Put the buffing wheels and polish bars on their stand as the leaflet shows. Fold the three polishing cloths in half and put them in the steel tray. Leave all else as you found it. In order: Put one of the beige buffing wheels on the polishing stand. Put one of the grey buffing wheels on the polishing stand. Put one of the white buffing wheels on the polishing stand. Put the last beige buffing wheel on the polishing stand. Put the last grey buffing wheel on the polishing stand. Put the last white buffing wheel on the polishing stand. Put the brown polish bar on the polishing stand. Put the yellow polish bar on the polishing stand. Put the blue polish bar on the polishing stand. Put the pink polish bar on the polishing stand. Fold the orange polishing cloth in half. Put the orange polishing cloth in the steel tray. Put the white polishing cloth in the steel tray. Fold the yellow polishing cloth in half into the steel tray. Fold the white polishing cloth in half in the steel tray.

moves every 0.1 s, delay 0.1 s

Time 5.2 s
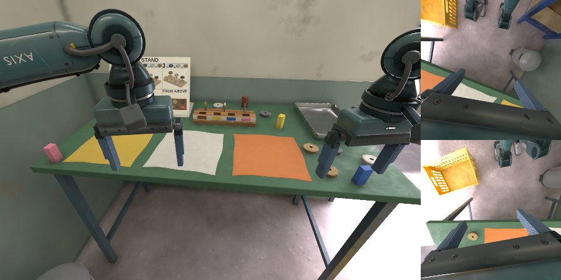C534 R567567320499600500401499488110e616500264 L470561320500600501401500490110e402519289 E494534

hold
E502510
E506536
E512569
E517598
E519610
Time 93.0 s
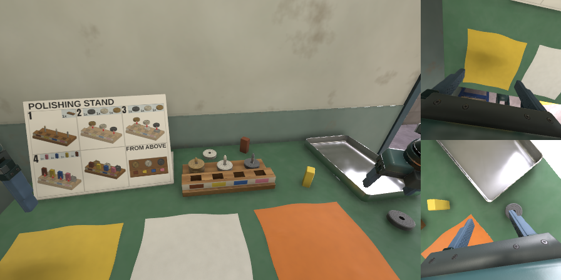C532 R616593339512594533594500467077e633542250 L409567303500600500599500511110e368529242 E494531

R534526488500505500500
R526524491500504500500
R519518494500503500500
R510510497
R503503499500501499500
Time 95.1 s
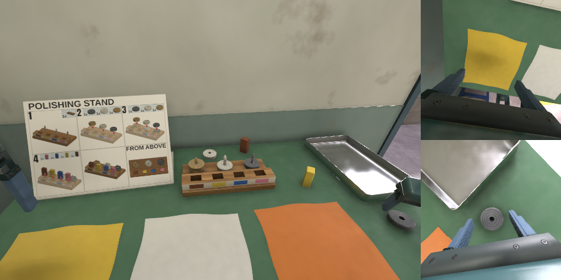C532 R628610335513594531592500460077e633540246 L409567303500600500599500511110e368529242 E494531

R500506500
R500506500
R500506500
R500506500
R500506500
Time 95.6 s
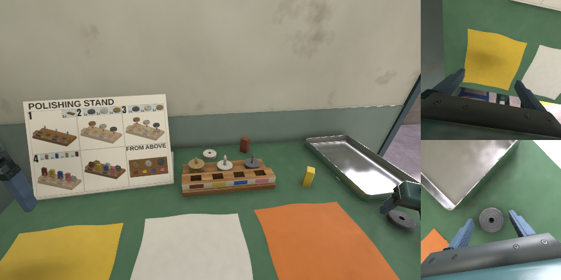C532 R628613335513594531592500460077e633540247 L409567303500600500599500511110e368529242 E494531

R500505500
R500505500
R500505500
hold
R500501500
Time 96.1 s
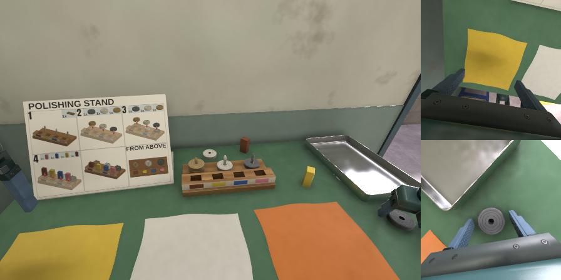C532 R628616335513594531592500460077e633541248 L409567303500600500599500511110e368529242 E494531

hold
hold
R500500500500500500494
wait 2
R500500500500500500494
hold
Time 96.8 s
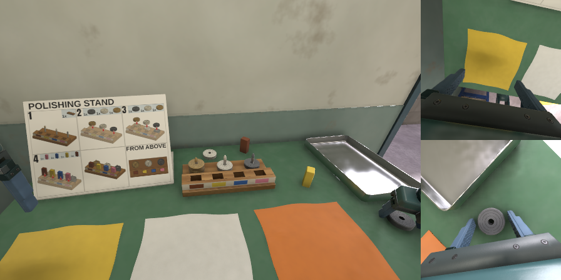C532 R628616335513594531592500460067e633541248 L409567303500600500599500511110e368529242 E494531

R500500500500500500494
hold
R500500500500500500494
hold
R500500500500500500494
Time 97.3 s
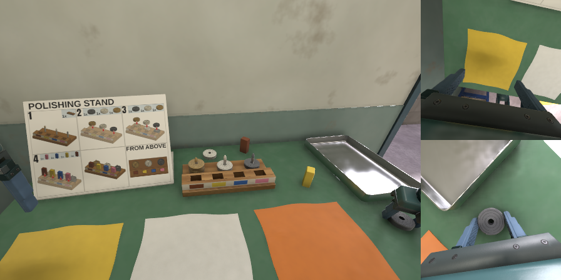C532 R628616335513594531592500460055e633541248 L409567303500600500599500511110e368529242 E494531

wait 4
R500491500
R500480500
R500468500
R498461501
R492461504500499500500
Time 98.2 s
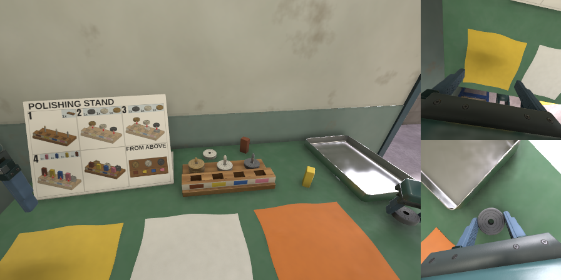C532 R628606335514594531592500460055e633539245 L409567303500600500599500511110e368529242 E494531

R485466509500497500500
R475474515500495500500
R468479519500493500500
R465483521500493500500
R465485521500493500500
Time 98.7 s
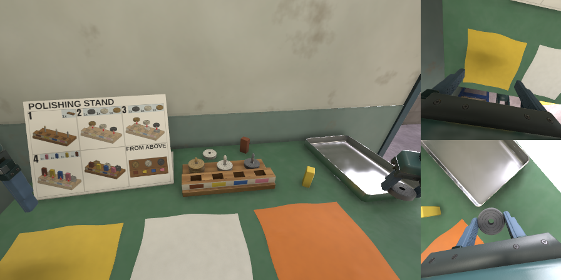C532 R616591342511594532595500468055e632545254 L409567303500600500599500511110e368529242 E494531

R463491522500493500500e491517534
R461497523500494500500
R461501523500494500500
R460503522500494500500
R461502522501494500500
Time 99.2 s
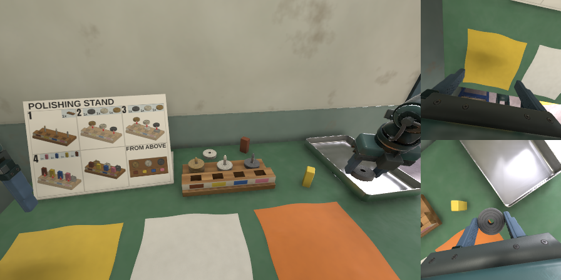C532 R596588353507594533598500479055e626554272 L409567303500600500599500511110e368529242 E494531

R461502522501494500500
R461502523500494500500
R461502523500494500500
R462501522500494500500
R462501522501494500500
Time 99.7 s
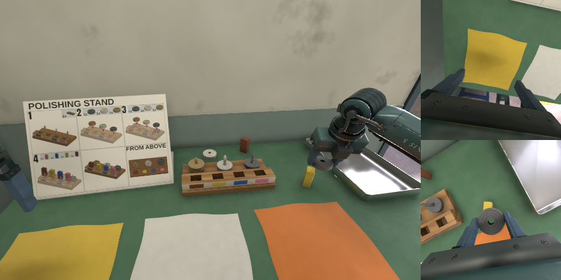C532 R576589365504594534599500490055e614559289 L409567303500600500599500511110e368529242 E494531

R461501522501494500500
R461502523501494500500
R461502522500494500500
R461501522500494500500
R461501522500495500500
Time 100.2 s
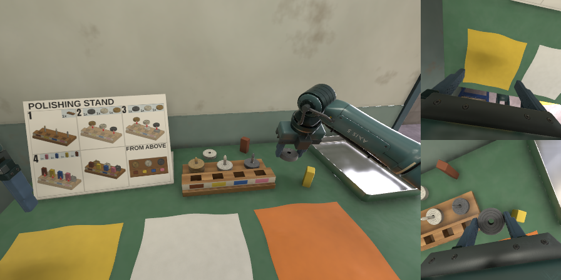C532 R555590376500594534600500501055e597560302 L409567303500600500599500511110e368529242 E494531

R462501522501495500500
R463504521501494500500
R468506519501494500500
R479511512
R490514506
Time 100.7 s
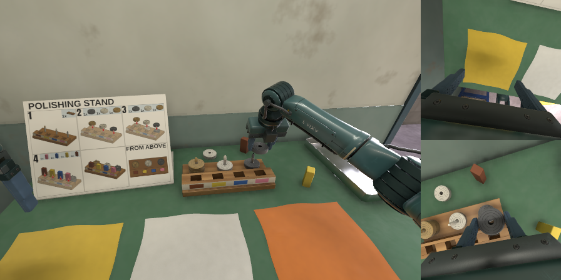C532 R536592387497594534599500511055e582559310 L409567303500600500599500511110e368529242 E494531

R498511501
R500504500
hold
hold
R500501500
R501502501
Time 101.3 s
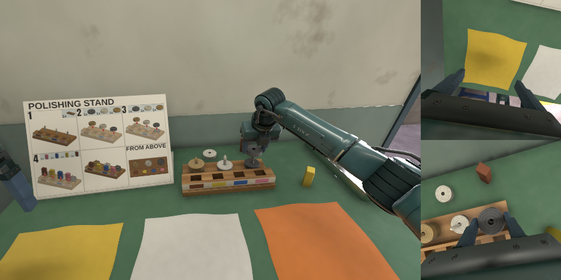C532 R535596388496594535599500511055e581560310 L409567303500600500599500511110e368529242 E494531

R501503501
R500504501
R500505500
R500505500
R500505500
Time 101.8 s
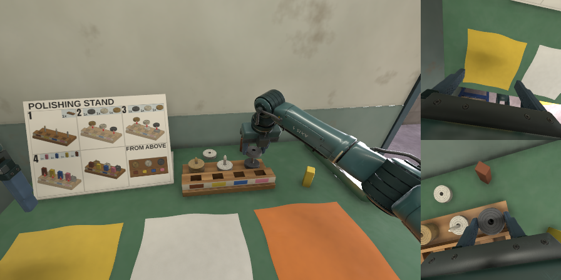C532 R535598388497594535599500511055e581561310 L409567303500600500599500511110e368529242 E494531

R500506500
R500506500
R501505500
R501505500
R500505500
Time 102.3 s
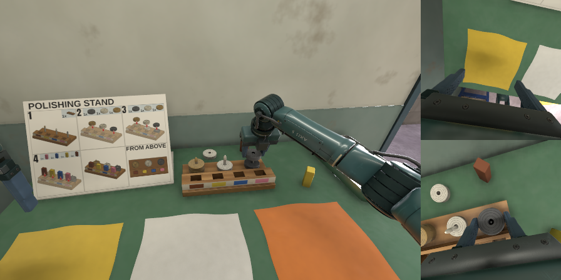C532 R535601388497594535599500511055e581562310 L409567303500600500599500511110e368529242 E494531

R500506500
R500506500
R500506500
R500505500
R500505500
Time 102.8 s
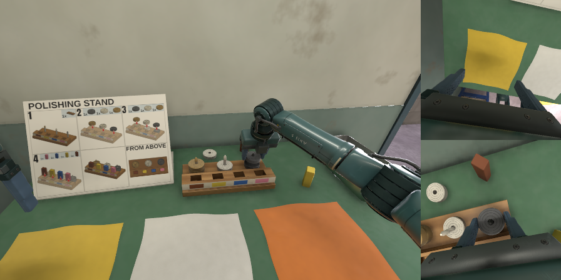C532 R535604388497594535599500511055e581564309 L409567303500600500599500511110e368529242 E494531

R500505500
R500505500
R500505500
R500504500
hold
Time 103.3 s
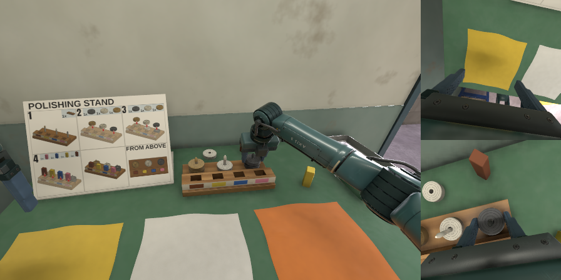C532 R535606388496594535599500511055e581565309 L409567303500600500599500511110e368529242 E494531

hold
hold
R500500500499500500517
hold
hold
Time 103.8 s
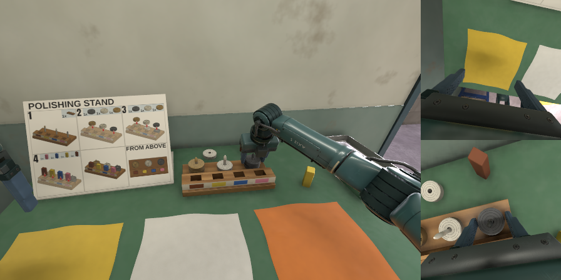C532 R535607388497594534599500511070e581565309 L409567303500600500599500511110e368529242 E494531

hold
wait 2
R500495500
R500489500500500500503
R500481500
R500476500
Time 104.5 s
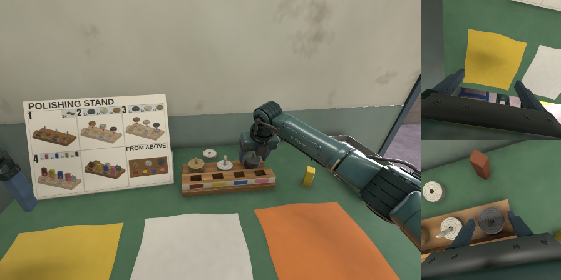C532 R535604388496594534599500511075e581563310 L409567303500600500599500511110e368529242 E494531

R500474500
R500475500
R499479500
R499485500500500500503
R500493500
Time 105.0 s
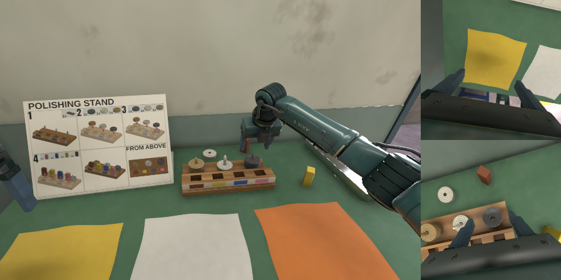C532 R535591388496594534599500511075e581557311 L409567303500600500599500511110e368529242 E494531

hold
hold
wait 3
B504500500
B516500500
B530500500
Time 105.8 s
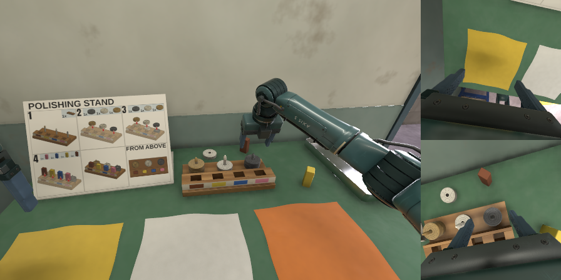C531 R535590388496594534599500511078e580557313 L409566303500600501599500511110e367529243 E494531

B536500499
B529500499
B515500500
hold
hold
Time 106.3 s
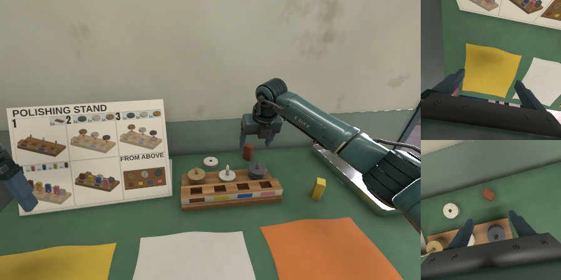C532 R535590388497594534599500511078e581557311 L409567303500600500599500511110e368529241 E494532

hold
hold
hold
hold
R492500502501498500500
R482501505502496500500
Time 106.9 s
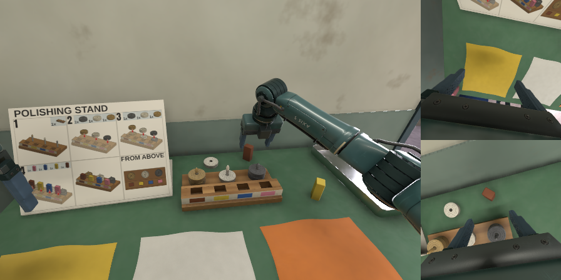C532 R535590388496594534599500511078e580557311 L409567303500600500599500511110e368529242 E494531

R470501507504494501500
R462501509505492501500
R459501510505491501500
R459502510505491501500
R461505510505492501500
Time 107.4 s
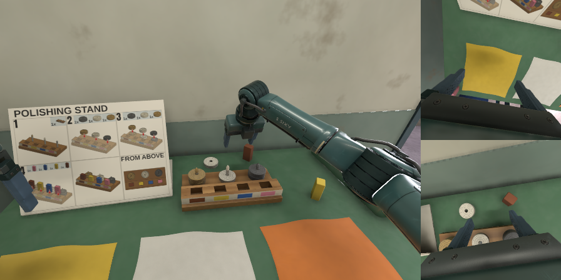C532 R517591392490591540597500524078e568557314 L409567303500600500599500511110e368529242 E494531

R464510509504493501500
R468518507
R473525506
R480524505
R486518503
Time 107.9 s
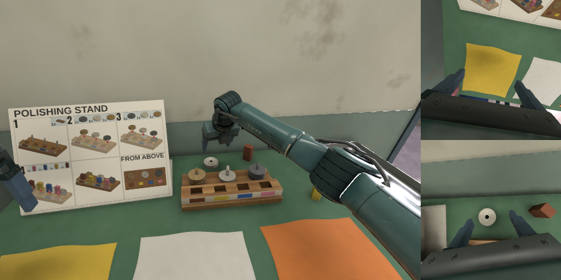C532 R500599396486589543595500531078e554559315 L409567303500600500599500511110e368529242 E494531

R493509501
hold
R500500501501500500500
hold
R500500500
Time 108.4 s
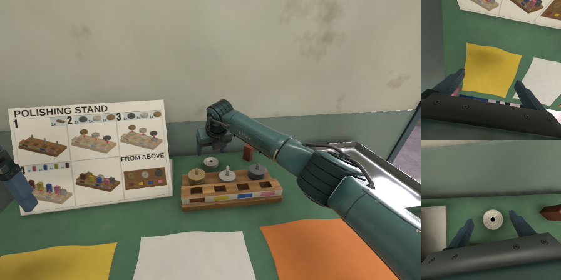C532 R497603397486589543595500531078e552560314 L409567303500600500599500511110e368529242 E494531

hold
R501501500
R500503500
R500505500
R500506500
R500506500
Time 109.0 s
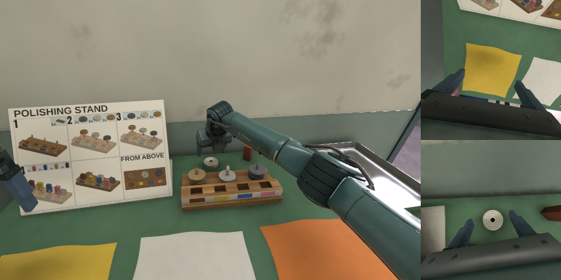C532 R498604397486589543595500531078e552560314 L409567303500600500599500511110e368529242 E494531

R500506500
R500507500
R500507500
R500506500
R500505500
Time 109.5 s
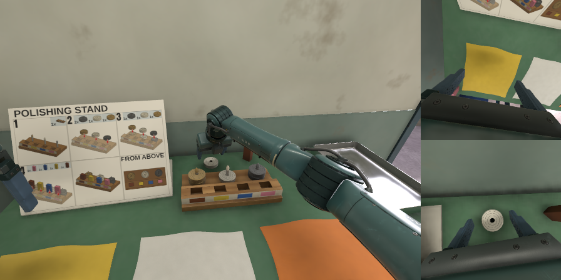C532 R498608397486589543595500531078e552562314 L409567303500600500599500511110e368529242 E494531

R500506500
R500506500
R500506500
R500506500
R500506500
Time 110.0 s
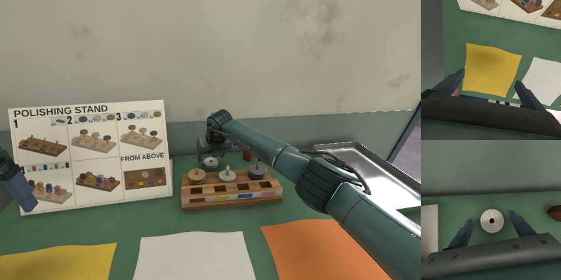C532 R498611397486589543595500531078e552563314 L409567303500600500599500511110e368529242 E494531

R500506500
R500506500
R500506500
R500505500
R500505500
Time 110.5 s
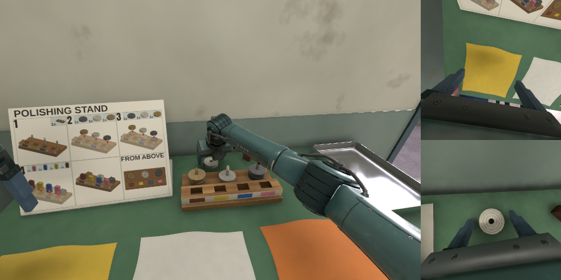C532 R498614397486589543595500531078e551564313 L409567303500600500599500511110e368529242 E494531

R500504500
hold
hold
R500500500500499500494
hold
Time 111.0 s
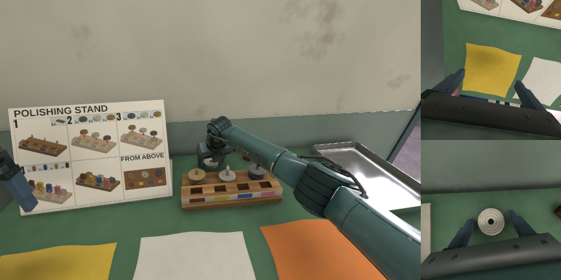C532 R498615397486589543595500531078e551565313 L409567303500600500599500511110e368529242 E494531

hold
R500500500500500501494
hold
R500500500500500500494
hold
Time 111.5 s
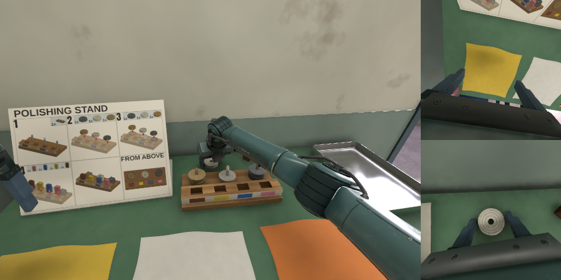C532 R498615397485589543595501532062e551565313 L409567303500600500599500511110e368529242 E494531

R500500500500500500494
hold
R500500500500500500494
hold
hold
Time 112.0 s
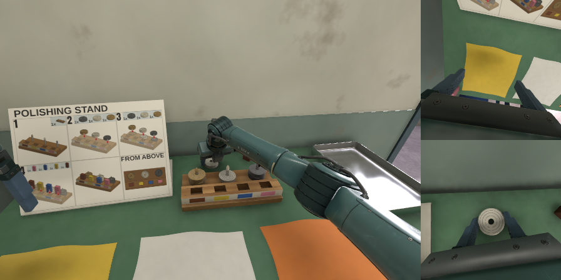C532 R498615397485589543595500532055e551565313 L409567303500600500599500511110e368529242 E494531

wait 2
R500491500
R500481500
R500468500
R501461499499501500500
R503459495
